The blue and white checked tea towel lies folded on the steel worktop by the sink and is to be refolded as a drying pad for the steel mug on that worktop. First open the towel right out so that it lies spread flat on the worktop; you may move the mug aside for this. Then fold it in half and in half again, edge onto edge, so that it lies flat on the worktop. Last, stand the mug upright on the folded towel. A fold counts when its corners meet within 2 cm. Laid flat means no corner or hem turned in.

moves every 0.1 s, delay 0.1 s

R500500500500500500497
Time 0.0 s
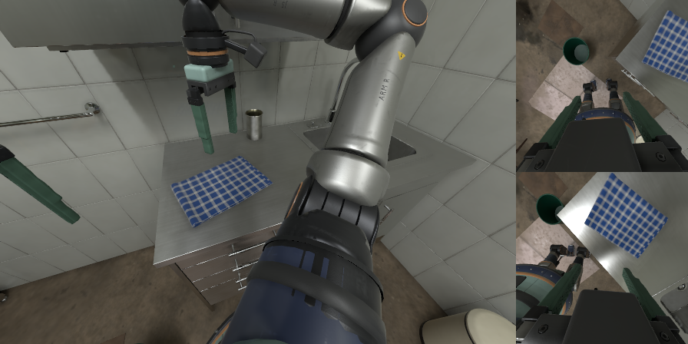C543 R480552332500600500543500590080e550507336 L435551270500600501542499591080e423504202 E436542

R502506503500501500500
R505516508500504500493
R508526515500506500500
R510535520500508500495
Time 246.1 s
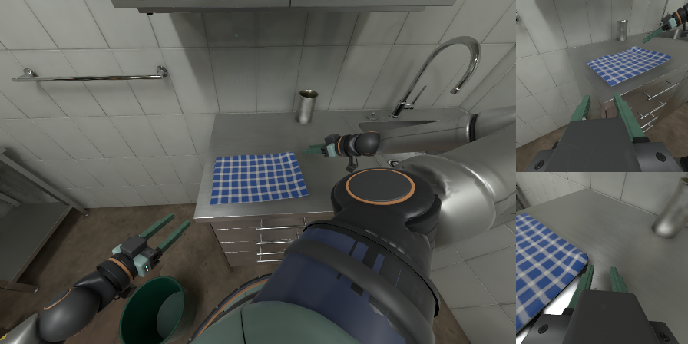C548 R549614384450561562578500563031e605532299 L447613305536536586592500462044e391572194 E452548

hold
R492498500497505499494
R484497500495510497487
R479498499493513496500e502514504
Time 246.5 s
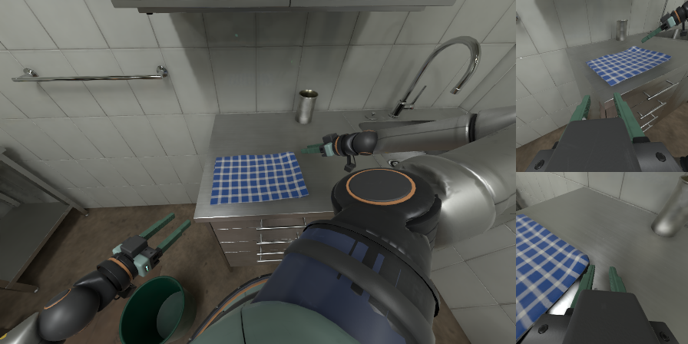C548 R547614384454563563581500559022e605532299 L447613305536536586592500462044e391572194 E452548

R478499498492514495497e499518512
R479503497491514495500e496517519
R482506497491514496500
R485506497492512496500 L500500500
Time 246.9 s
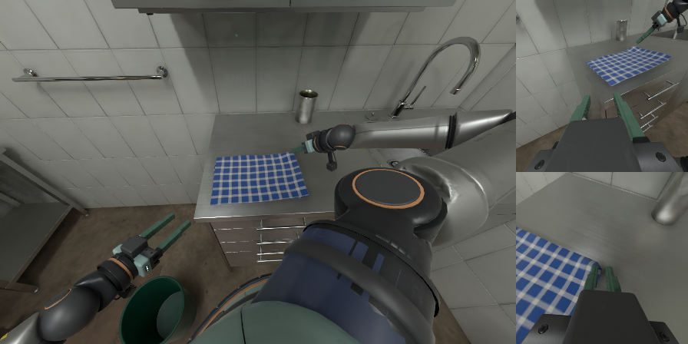C548 R538615383472573562591501540015e605539304 L447613305536536586592500462044e391572194 E452548

R488505498494509497500
R495503499
R499501500499501499500
hold
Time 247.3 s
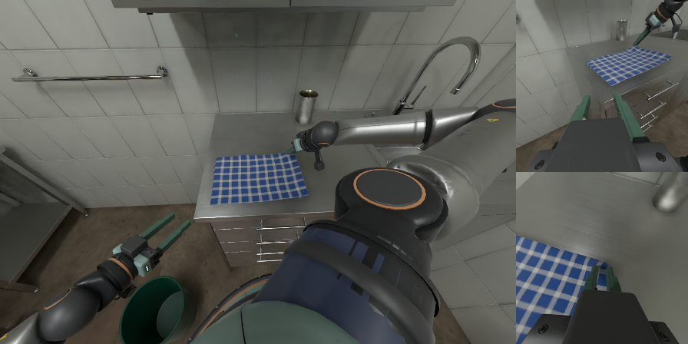C548 R534616382481578559595500530015e601542312 L447613305536536586592500462044e391572194 E452548

R500501500500500500500
hold
hold
hold
R500502500
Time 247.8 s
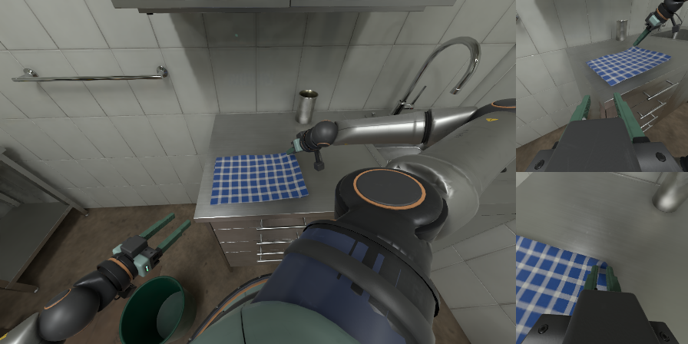C548 R534617382481579559595500530015e601542312 L447613305536536586592500462044e391572194 E452548

R500504500
R500505500
R500504500
R500504500
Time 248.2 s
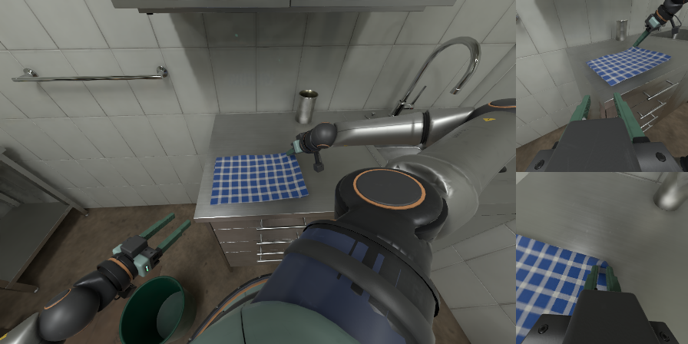C548 R534618382481579559595500530015e601542313 L447613305536536586592500462044e391572194 E452548

R500505500
R500505500
R500504500500500500497
R500504500
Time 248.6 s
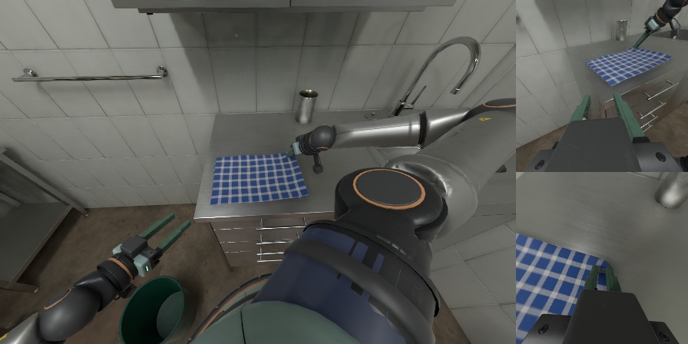C548 R534620382481579559595500530015e600543314 L447613305536536586592500462044e391572194 E452548

R500505500
R500505500
R500505499
R500505499
